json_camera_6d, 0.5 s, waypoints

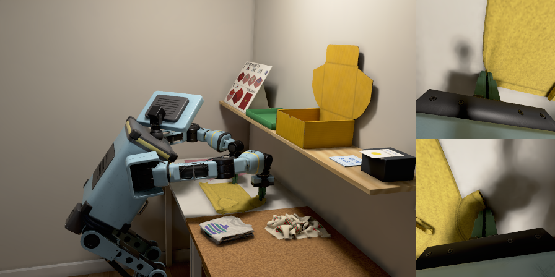R 278 309 2070, -1 97 25, 97 -5 25, 3. L 153 250 2290, -1 97 25, -97 5 -23, 3. Base. Camera 1636, 1 -97 -25
{"right": {"position": [0.278, 0.309, 2.070], "rotation": [-0.251, -0.247, 0.936, 0.968, -0.054, 0.245], "gripper": 0.003}, "left": {"position": [0.153, 0.250, 2.290], "rotation": [0.239, 0.246, -0.939, -0.971, 0.048, -0.235], "gripper": 0.003}, "base": [0.000, 0.000, 0.000]}

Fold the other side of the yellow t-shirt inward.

{"right": {"position": [0.263, 0.281, 2.057], "rotation": [-0.251, -0.245, 0.936, 0.967, -0.108, 0.231], "gripper": 0.006}, "left": {"position": [0.147, 0.238, 2.286], "rotation": [0.240, 0.251, -0.938, -0.970, 0.107, -0.219], "gripper": 0.000}, "base": [0.000, 0.000, 0.000]}
